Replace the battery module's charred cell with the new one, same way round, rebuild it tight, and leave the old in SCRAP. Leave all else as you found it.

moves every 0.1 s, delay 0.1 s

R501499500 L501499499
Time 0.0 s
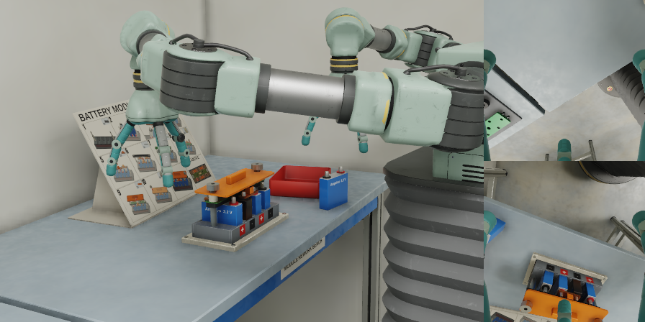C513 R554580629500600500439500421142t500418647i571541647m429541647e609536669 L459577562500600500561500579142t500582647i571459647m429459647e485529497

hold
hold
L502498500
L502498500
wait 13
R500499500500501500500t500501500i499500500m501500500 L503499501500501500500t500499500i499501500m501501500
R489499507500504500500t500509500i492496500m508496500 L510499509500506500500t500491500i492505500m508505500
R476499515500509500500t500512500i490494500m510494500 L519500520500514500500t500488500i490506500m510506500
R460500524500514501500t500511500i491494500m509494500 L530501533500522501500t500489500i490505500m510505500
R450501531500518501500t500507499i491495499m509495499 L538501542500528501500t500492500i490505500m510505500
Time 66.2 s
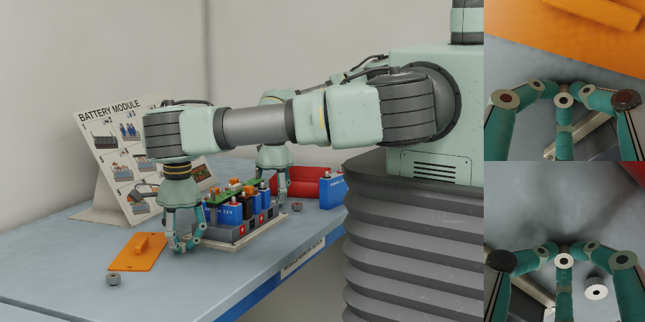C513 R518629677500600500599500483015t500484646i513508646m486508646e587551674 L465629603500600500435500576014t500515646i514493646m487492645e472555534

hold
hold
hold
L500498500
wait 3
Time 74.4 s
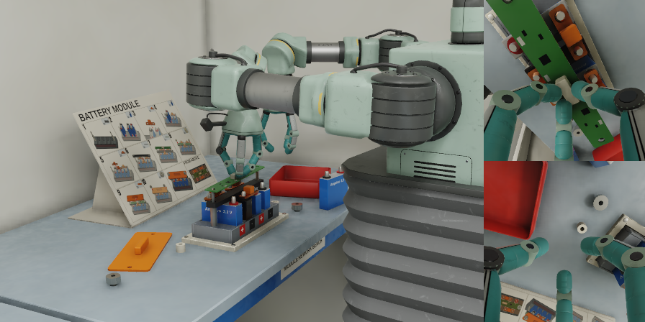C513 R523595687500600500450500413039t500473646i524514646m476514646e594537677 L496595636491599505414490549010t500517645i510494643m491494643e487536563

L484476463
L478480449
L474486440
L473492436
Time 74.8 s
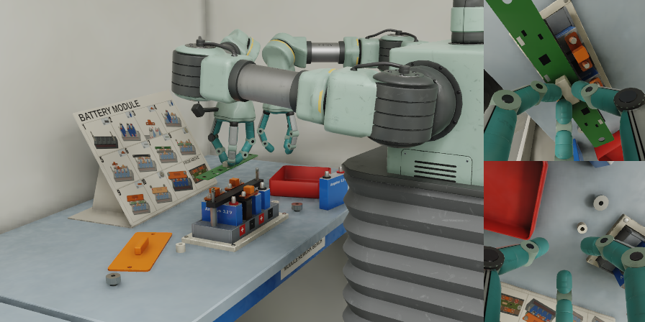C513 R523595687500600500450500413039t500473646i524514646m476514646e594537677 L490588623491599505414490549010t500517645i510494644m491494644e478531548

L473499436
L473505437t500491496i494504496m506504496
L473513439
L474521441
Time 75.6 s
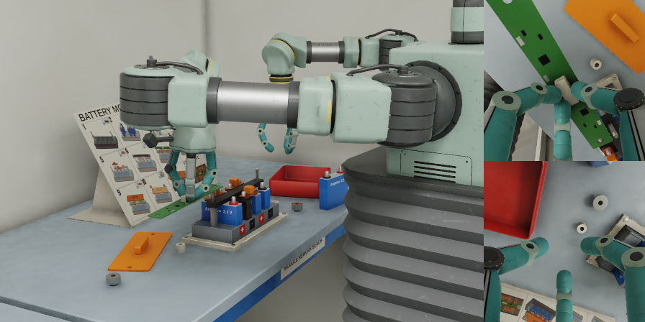C513 R523595686500600500450500413039t500473646i524514646m476514646e594537677 L470602579491599505414490549009t500517645i508493643m493493643e466541506

L492556478
L495552487
L499541494
L500530497
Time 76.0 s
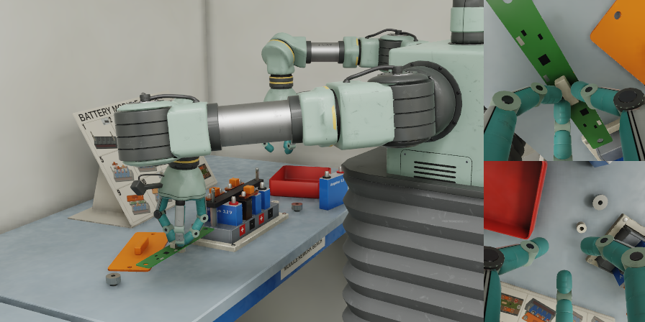C513 R523595686500600500450500413039t500473646i524514646m476514646e594537677 L467622573492600505414490550009t500517645i508493643m493493643e467552501

L501521499
L501517499
L501511500
hold
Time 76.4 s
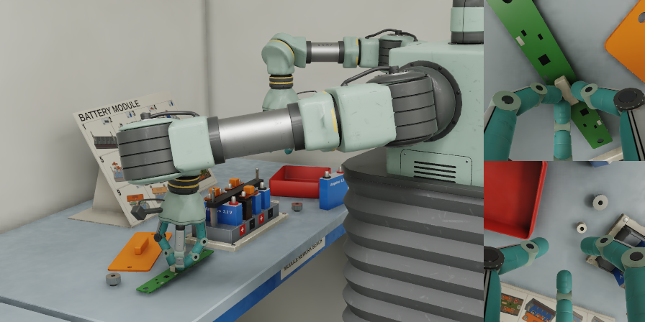C513 R523595686500600500450500413039t500473646i524514646m476514646e594537677 L467628573491600505414490550009t500517645i508493643m493493643e468556501

hold
hold
R495497489 Lt500495499i498503499m502503499
R489496477 Lt500499500i499500500m501500500
R480495462 Lt500501500i501499500m499499500
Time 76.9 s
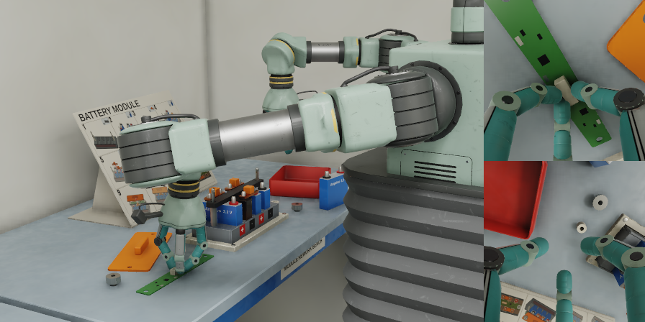C513 R521595683500600500450500413039t500473646i524514646m476514646e592537676 L467629573491599505414490549010t500517646i508493643m493492643e468556501

R475496454 Lt500503499i503499500m497499500
R471501448 Lt500504499i504498500m496498500
R472507449 L501498499t500508500i509496501m490495501
R478516458 L501491499t500507501i511495503m488495503
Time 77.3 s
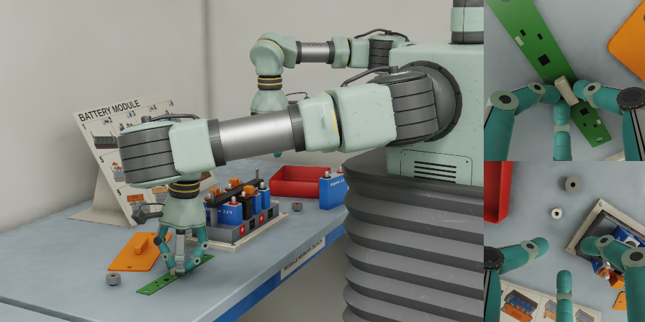C513 R513595669500600500450500413039t500473646i524514646m476514646e582538672 L467629573491600505414490550016t500521645i511491643m490491643e468556501

R485523470 L501483500500499500500t500505501i510496503m489496503
R493524484 L502474502500496500500i507498502m493498502
R498521493 L503469506500490499500i504499501m496499501
R501517499 L506463513499478499500
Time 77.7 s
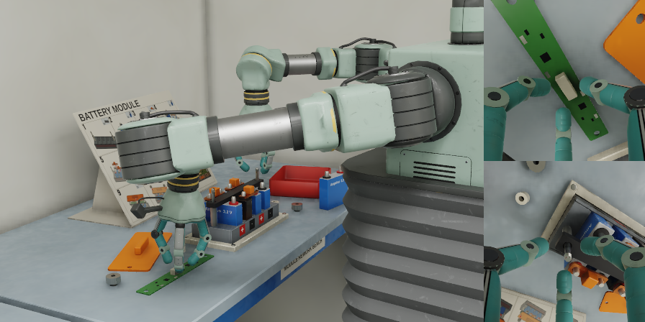C513 R507603658500600500450500413039t500473646i524514646m476514646e577544669 L467623573491600505412490547036t500527646i522487646m478486646e467552501

R502515500 L508461521499467498500m498500501
R502510500 L511461528499459498500
L512464533500456497500t500501500
L514468537500455497500
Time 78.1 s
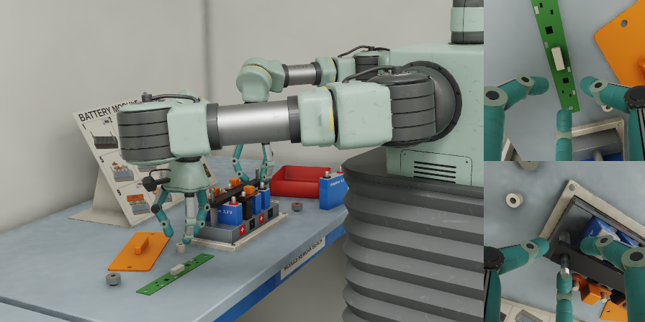C513 R507608658500600500450500413039t500473646i524514646m476514646e577546669 L470610581493600501401493508039t500527646i523486646m476486647e467547512

R501498500 L515472539500455497500i501500501
L516476541501455497500
L516479543501456498500
L516484544502456498500
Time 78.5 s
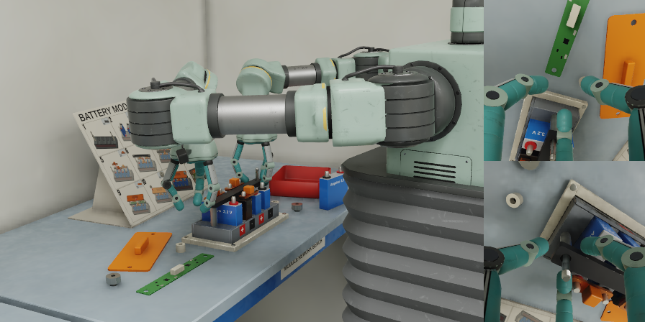C513 R507608659500600500450500413039t500473646i524514646m476514646e577546669 L475600595497600498412497454040t500528646i524486647m476486647e469546528

L516490544502457498500
L516502541502465499500
L514512535501475499500
L510519522501487500500
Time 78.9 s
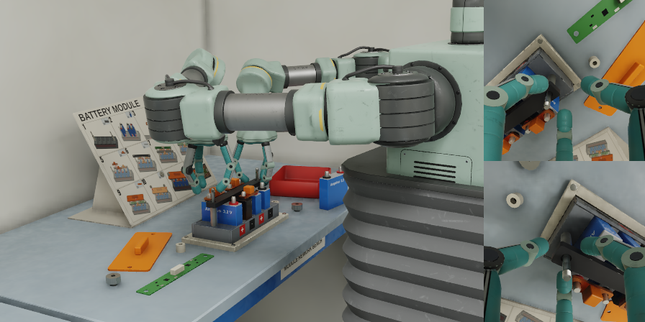C513 R507608659500600500450500413039t500473646i524514646m476514646e577546669 L481599611500600499444499417040t500528646i524486647m476486647e475549543

L504520509
L501519501
L500517498
L500511498
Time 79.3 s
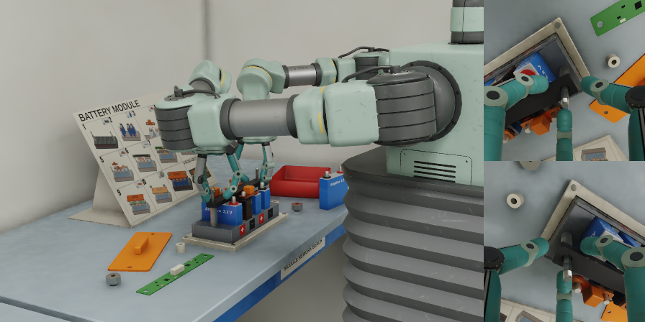C513 R507608659500600500450500413039t500473646i524514646m476514646e577546669 L482607615500600500451500413040t500528646i524486647m476486647e476554545

hold
hold
hold
hold
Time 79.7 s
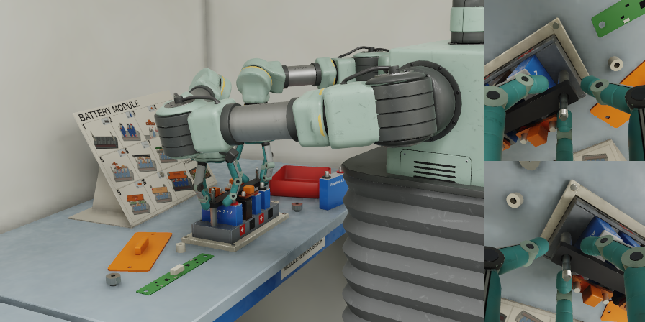C513 R507608659500600500450500413039t500473646i524514646m476514646e577546669 L482608615500600500451500413040t500528646i524486647m476486647e476555545

R501499498t500503500i497498500m503498500 Lt500497501i495502500m504502500
R500499498t500511500i490494500m510494500 Lt500489501i489506500m511506500
Ri490494500 Lt500488500i489506500m511506500
Rt500510501i490494500m510495500 Lt500495499i497502499m503502499
R501499499t500499500i497498498m503499498 Lt500498498i494503496m505503496
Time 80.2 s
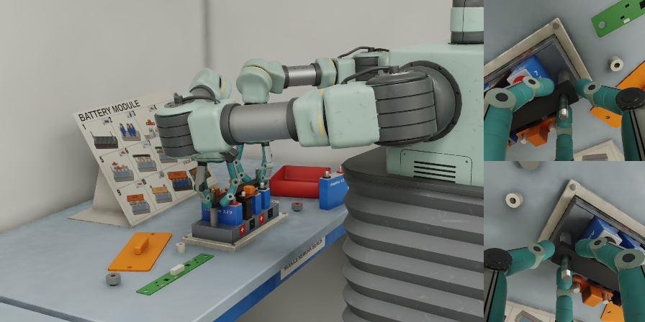C513 R507608658500600500450500413024t500482647i518510648m482510648e577546669 L482608615500600500450500413025t500519647i518490648m481490648e476555545

Rt500502497i492496495m507497495 Lt500495497i490505494m510505494
Rt500505495i489495493m510495493 Lt500494496i488506494m512506494
Ri490495494 Lm511505495
Rt500504498
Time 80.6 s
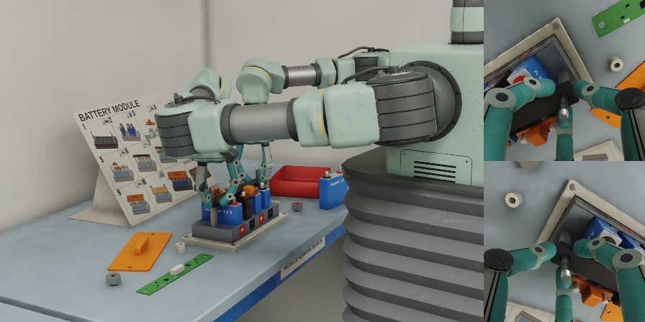C513 R507608658500600500450500413023t500482645i518509646m482509646e577547669 L482608615500600500450500413023t500519645i517491646m482490646e476555545

Rm509496496 Lt500495498
Ri490496496
hold
R502498500
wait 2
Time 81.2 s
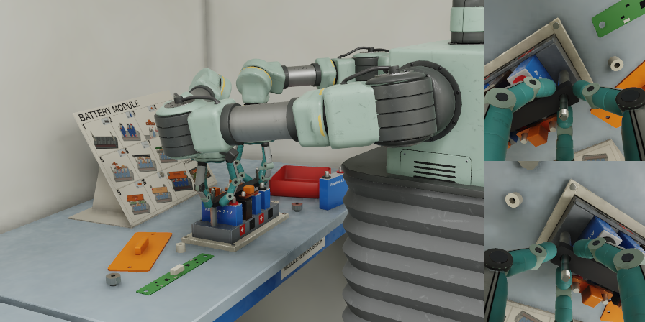C513 R507608658500600500450500413023t500482645i518510646m482509646e577546669 L482608615500600500450500413023t500518645i517491646m482490646e476555545

hold
R501490499 L501490498
R501481499 L501482498
R501474499 L500475498
R502474499 L500475498
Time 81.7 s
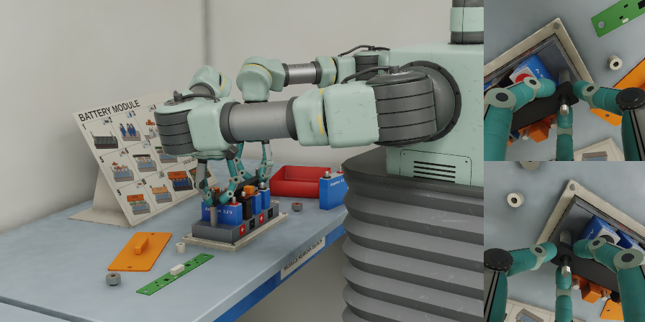C513 R507603659500600500450500413023t500482645i518510646m482509646e577543669 L482604615500600500450500413023t500518645i517490646m482490646e476552545

R502475499m509497496 L500475499
R502476498 L501475497
R503478490 L503478489e497491494
R506483479m510496496 L506483478
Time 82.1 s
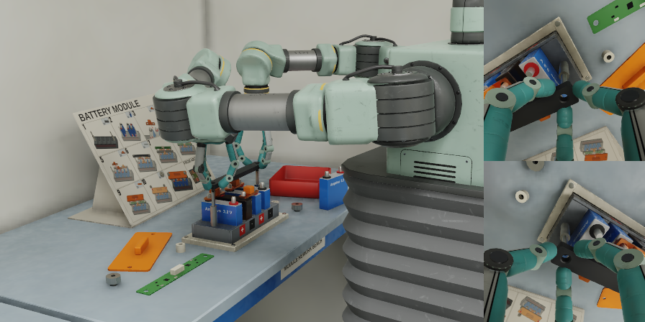C513 R507596658500600500450500413023t500482645i518510646m482510646e578538669 L482596615500600500450500413023t500518645i517490646m482490646e475546545

R510492466e498503499 L509493466
R513501458 L512502458
R514510454 L513510453
R513516454 L513515453
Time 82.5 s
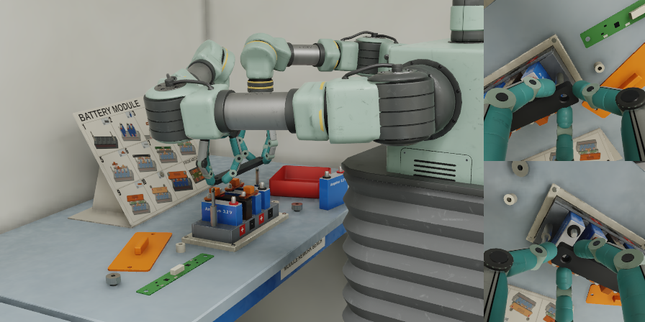C513 R510594647499600500450500413023t500483645i518510646m482510646e577540669 L485594603500600500450500413023t500518645i517490646m482490646e471548533

R513520455 L513520455
R513523457i490495495 L513523457
R513526459 L512527460i488505494m511504495
R512530462 L512529462
